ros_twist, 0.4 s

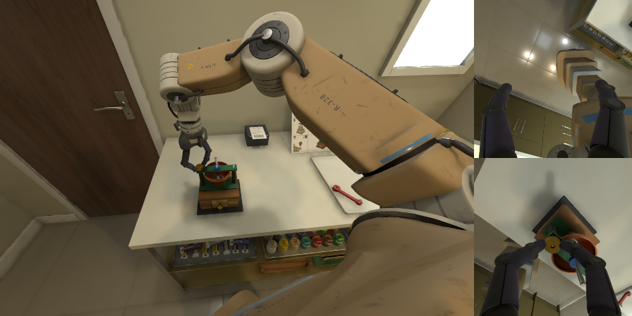R 499 -186 186, 0 0 -100, 19 -98 0, 19, tips 0 -19 145, 0 17 146. L 317 299 438, 0 0 -100, 0 -100 0, 126, tips 0 75 146, 0 -74 147. Base. Head -36 42. Camera 89 -48 592, 60 -44 -67, -58 -81 0

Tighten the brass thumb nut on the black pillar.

right_twist: {linear: {x: -0.002, y: -0.001, z: 0.002}, angular: {x: 0.00, y: 0.00, z: -2.13}}
right_gripper: {position: 0.003}
right_thumb: {thumb_x: 0.000, thumb_y: 0.005, thumb_z: -0.005}
right_index: {index_x: 0.000, index_y: -0.008, index_z: -0.005}
left_twist: {linear: {x: 0.000, y: -0.001, z: 0.000}, angular: {x: 0.00, y: 0.00, z: 0.00}}
left_gripper: {position: 0.126}
left_thumb: {thumb_x: 0.000, thumb_y: 0.000, thumb_z: 0.000}
left_index: {index_x: 0.000, index_y: 0.000, index_z: 0.000}
cmd_vel: {linear: {x: 0.000, y: 0.000}, angular: {z: 0.000}}
head: {pan: 0.00, tilt: 0.00}
